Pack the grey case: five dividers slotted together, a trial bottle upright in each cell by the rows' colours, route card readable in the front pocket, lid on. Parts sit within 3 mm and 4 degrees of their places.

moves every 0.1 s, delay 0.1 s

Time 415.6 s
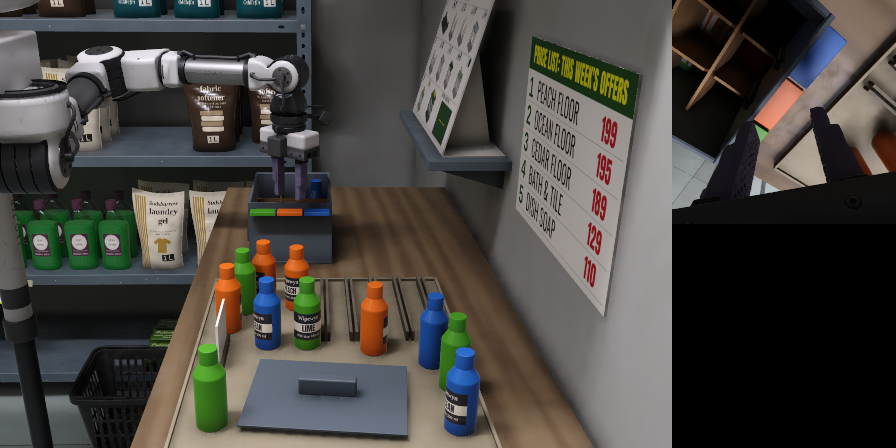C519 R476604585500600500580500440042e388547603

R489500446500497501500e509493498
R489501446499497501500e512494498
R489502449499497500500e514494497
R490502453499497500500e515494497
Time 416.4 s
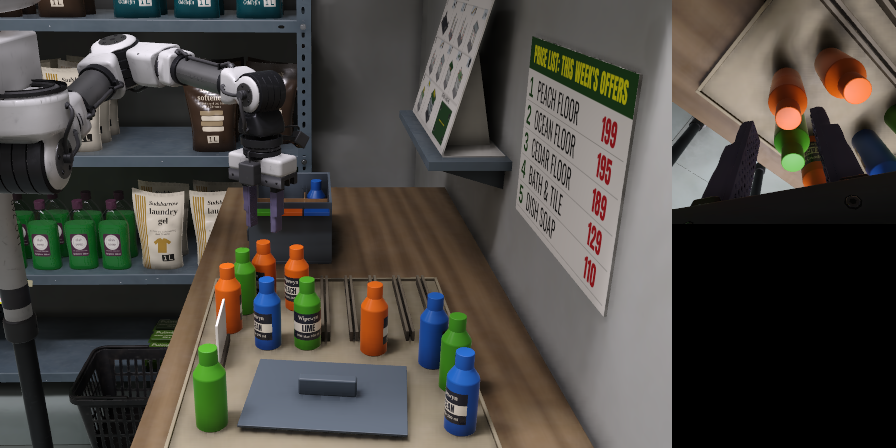C519 R468605545500600500585500447042e397542601

hold
hold
R500506500
R500513500
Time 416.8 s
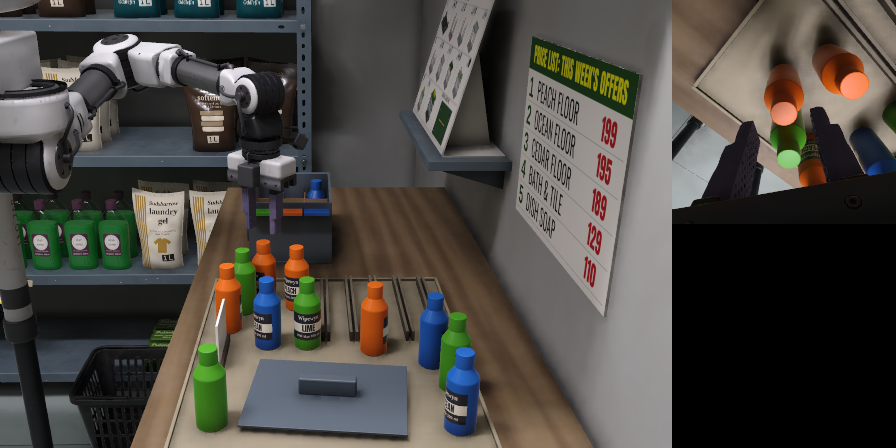C519 R468605545500600500585500448042e398542600

R500517500
R500518500
R500516500
R500512500
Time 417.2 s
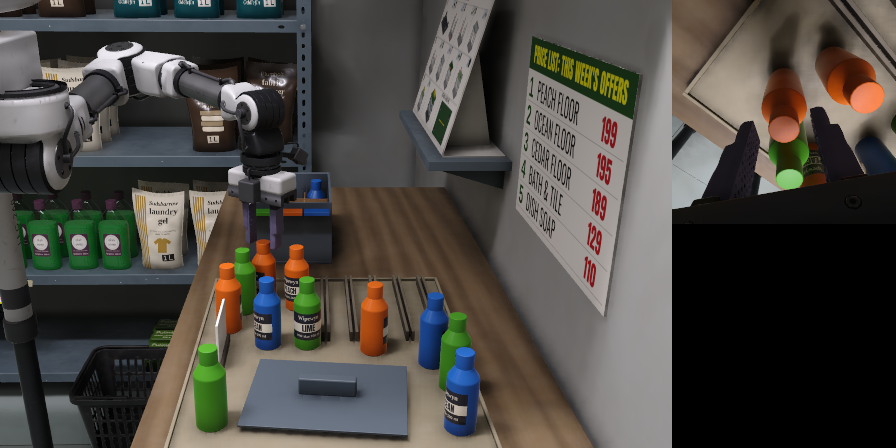C519 R468613545500600500585500448042e399545601

R500506500
hold
hold
R500500500499500500460
R500500500499500500460
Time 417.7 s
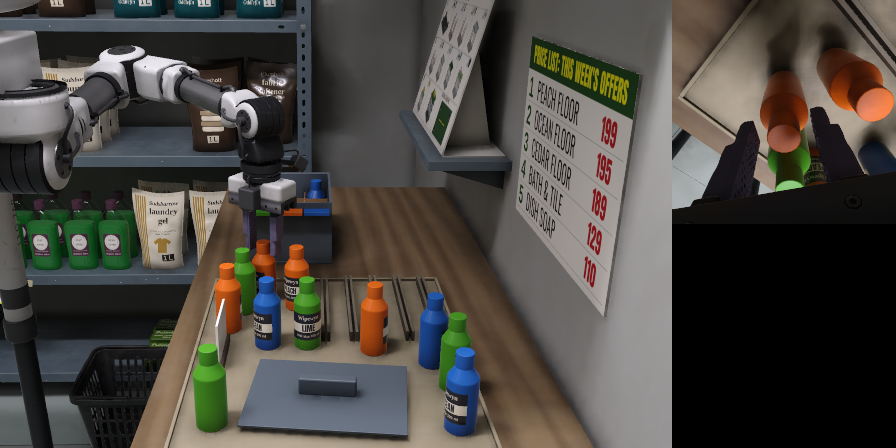C519 R468615545500600500585500448042e399547601

R500500500500500500460
R500500500500500500463
hold
hold
